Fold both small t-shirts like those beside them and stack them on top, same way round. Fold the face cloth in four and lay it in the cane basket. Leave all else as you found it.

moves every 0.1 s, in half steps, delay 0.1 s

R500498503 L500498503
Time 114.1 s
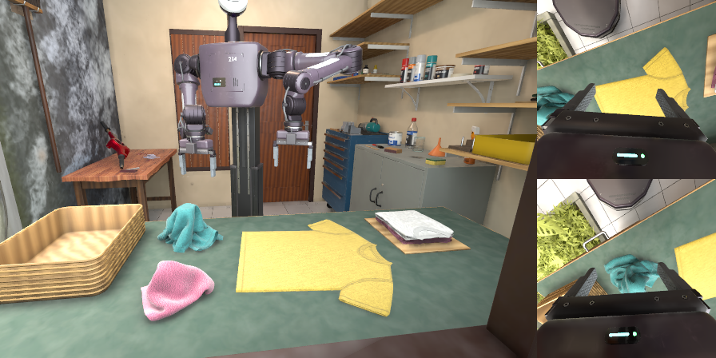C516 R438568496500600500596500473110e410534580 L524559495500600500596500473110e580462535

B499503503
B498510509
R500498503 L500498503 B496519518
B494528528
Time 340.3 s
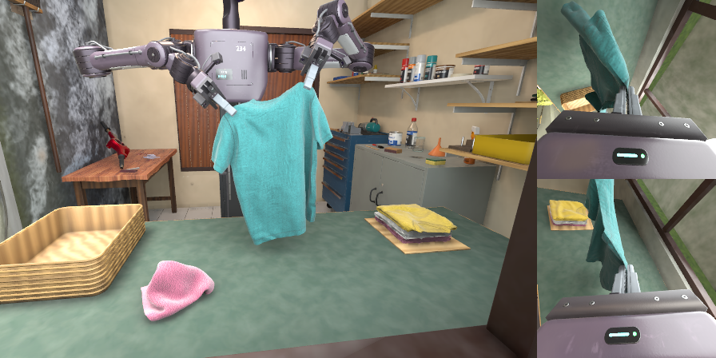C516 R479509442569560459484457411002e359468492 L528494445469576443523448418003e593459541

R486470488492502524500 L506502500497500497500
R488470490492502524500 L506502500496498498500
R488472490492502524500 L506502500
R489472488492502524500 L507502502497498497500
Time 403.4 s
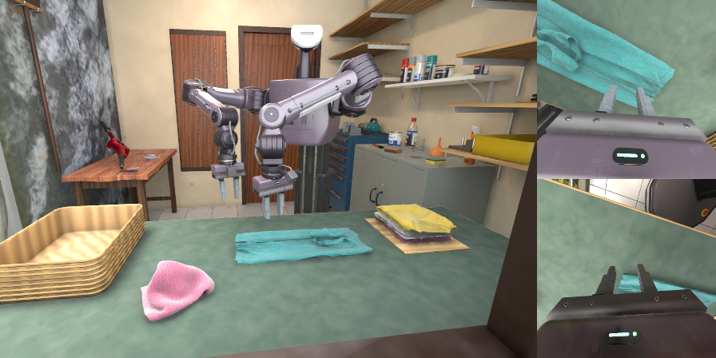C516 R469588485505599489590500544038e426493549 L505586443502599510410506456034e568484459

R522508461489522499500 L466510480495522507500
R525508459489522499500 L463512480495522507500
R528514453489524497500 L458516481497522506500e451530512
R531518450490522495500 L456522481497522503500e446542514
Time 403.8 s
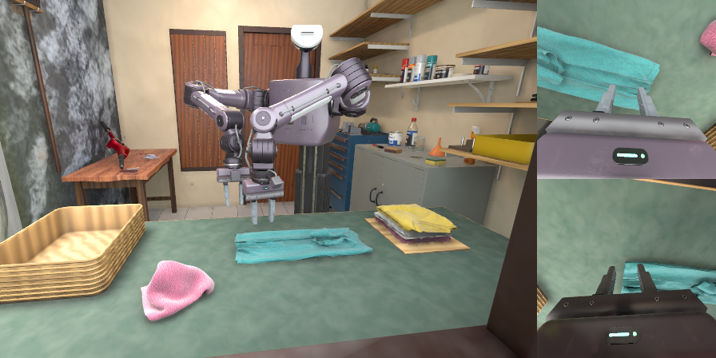C516 R474591476503598481596502527038e430496543 L496589438499600507404501472039e560487461

R529530452492518497500 L458534484499520501500e440550520
R526542457492514497500 L464546487500516503500e444560524
R520544466494510497500 L473550492499510501500
R515540472497506497500 L482546495499506501500
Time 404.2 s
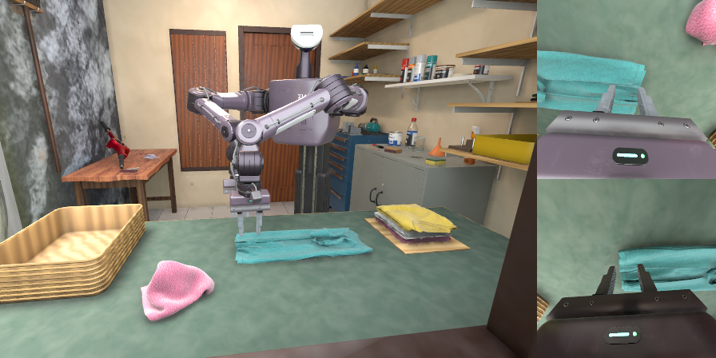C516 R479600466503597475599501516038e435502536 L488599434499600507401500484039e549498465

R512532481499504499500 L487534498499504501500
R509520489497504500500 L492522500e474540519
R507508496 L497510503500502500500
hold
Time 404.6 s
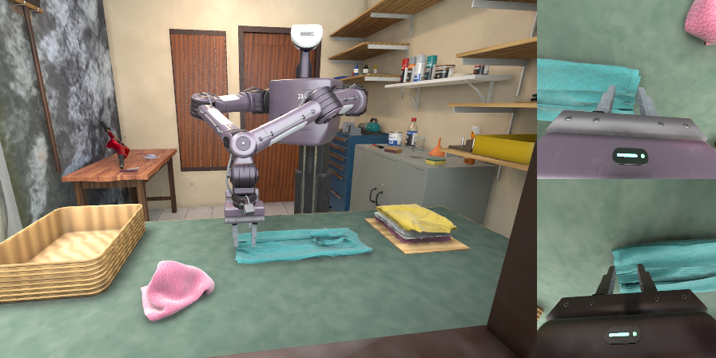C516 R482605462503597474599500513038e438506534 L485605433499600507401500487039e544505468

hold
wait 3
R500498500
R499498499
hold
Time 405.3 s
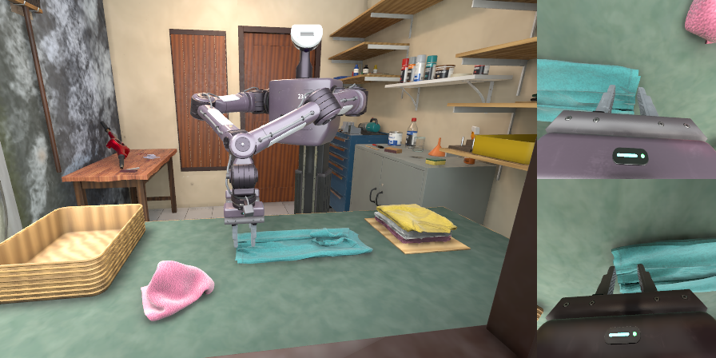C516 R481605462503597474599500513038e438506534 L485605433499600507401500487039e544505468

hold
hold
R501504504 L506504503
R501510504 L506510503
R501518501 L506518503
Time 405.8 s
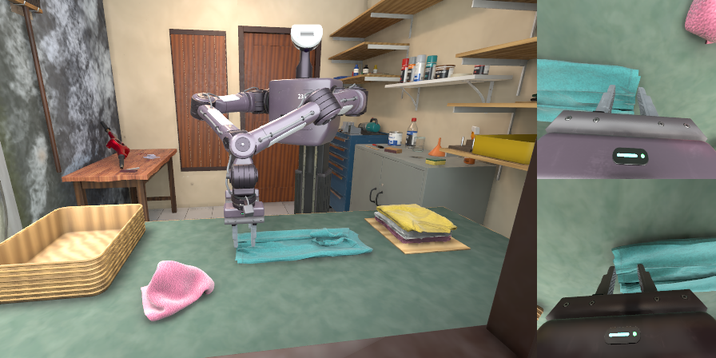C516 R481606462503597474599500513038e438507534 L485606433499600507401500487039e544506468

R501524501 L506524503
R503528503 L507526505
R503526503 L505524506499498501500
R503520503e510506491 L506520503
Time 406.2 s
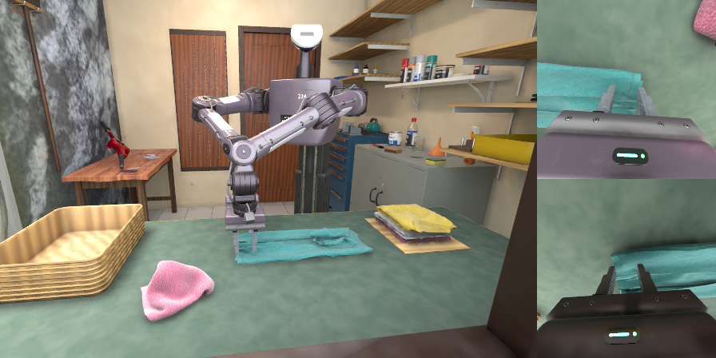C516 R481611462503597474599500513038e439510533 L486611433499600507401500487039e543510469

R501512501e507504493 L506512503
R501504501 L504504504
R500502503
hold
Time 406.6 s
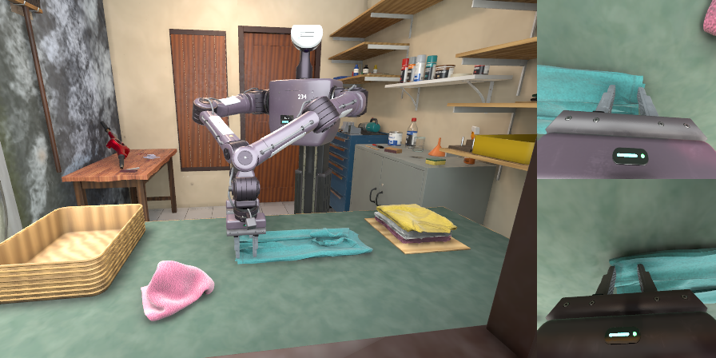C516 R481614462503597474599500513038e440511533 L486614433499600507401500486039e543511469

hold
hold
R501500501 L504502504
R501502501 L504506504
R501502501 L504506504
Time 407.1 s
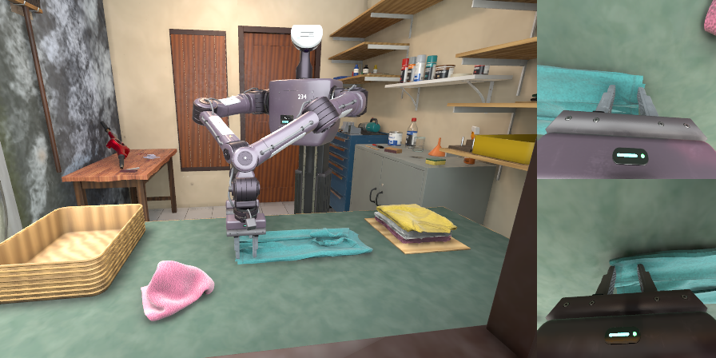C516 R481614462503597474599500513038e440511533 L486615433499600507401500486039e543512469

R501502501 L503504503
R501502501 L504506504
L504508504
R500504500
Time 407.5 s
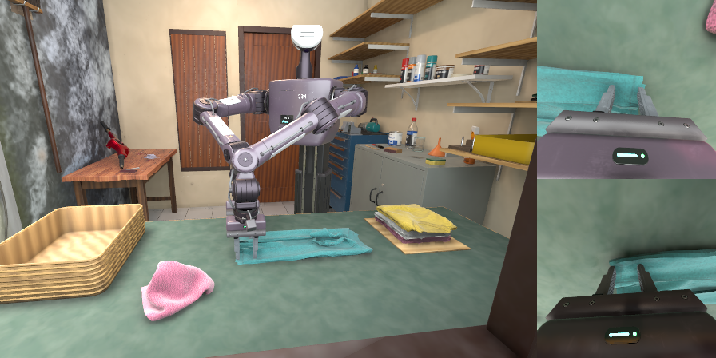C516 R481615462503596474599500513038e440511533 L486615433499600506401499486039e543512470

L504506504
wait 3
R500504500
hold
R501504501500500500500 L504504504
hold
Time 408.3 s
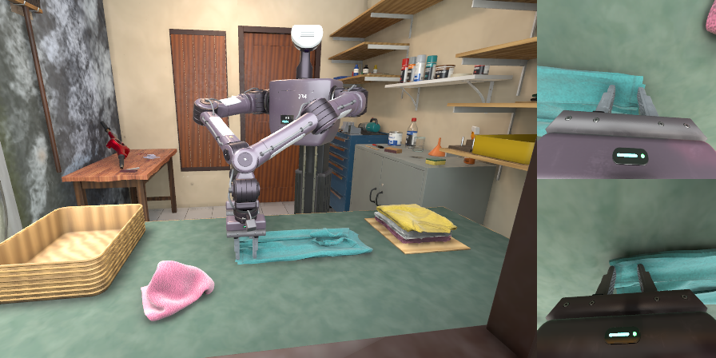C516 R481615462504597474599500513038e440511533 L486615433499600506401500486039e542512470

L504506504
hold
R501504501500500500496 L504506504500500500494
R504504502 L507506505
R507504502500500500490 L510506505501500499490
R508504503 L513506505
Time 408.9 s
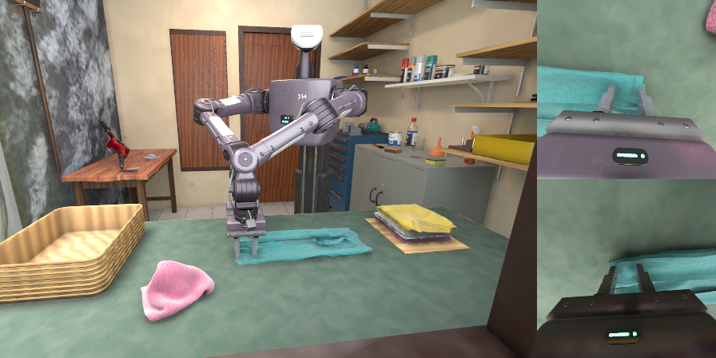C516 R482615462504597474599499514028e440512533 L486615433499600506401500486036e543512470

R508504503501500501494 L515506505500500500490
R511504503 L515506505500500500492
R510504502500500500494 L515506505500500500490
R513506502 L515506505
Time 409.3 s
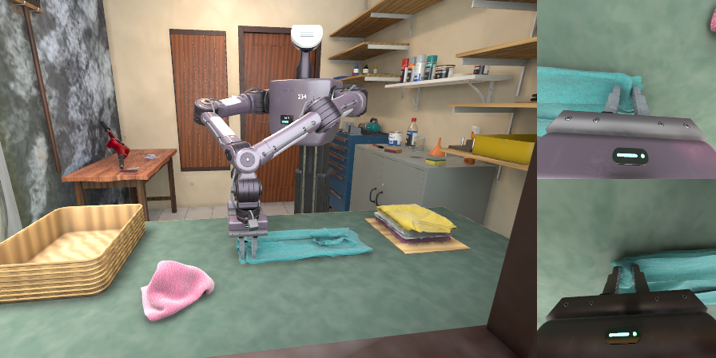C516 R483615462504597474599500513017e441512532 L488615434498600506401499486016e546511468

R511504503500500500494 L514506506501500499494
R514504503 L515506505
R511506503500500500497 L514506503501500499497
R513506505 L515506505
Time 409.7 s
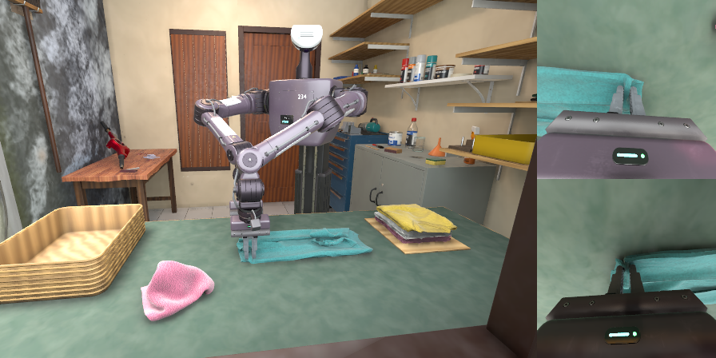C516 R485615462504597474599500513007e442512532 L489615434499600506401500486008e547510466

R513506505 L515506505
R514506503 L517506504
R514506503 L518506505
hold
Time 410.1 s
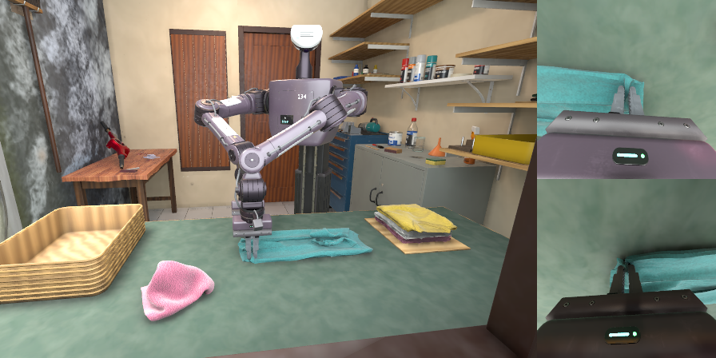C516 R486615462503596474599500513007e442512531 L491615434499600506401500486007e549510465

L511508503
hold
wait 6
R508500503 L510500502500500500500
R510490505501498501500 L513490502
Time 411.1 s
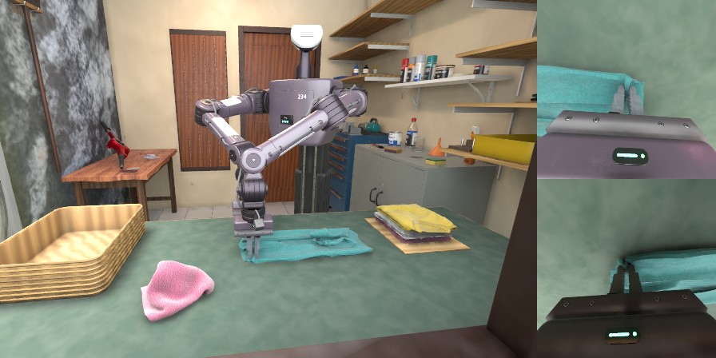C516 R487615462503596474599500513007e442512531 L491615435498600506401499487007e550509464

R513478505500498503495 L513478502
R513466505500500503500 L511464503500500503500
R511458506501502504500 L511454503
R515454505500500506500 L514450503500500503500
